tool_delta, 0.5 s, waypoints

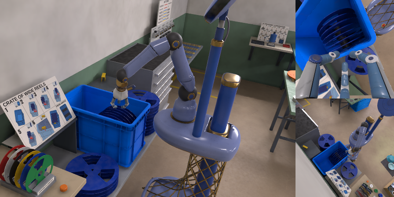R -96 818 1418, -7 94 35, 13 35 -93, 30, tips 0 -23 146, 20 11 147, -19 11 147. Base. Camera 1293, 5 47 88, 100 -10 0

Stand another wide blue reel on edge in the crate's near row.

R491645482536480466501i500500499m500500500 B500500500
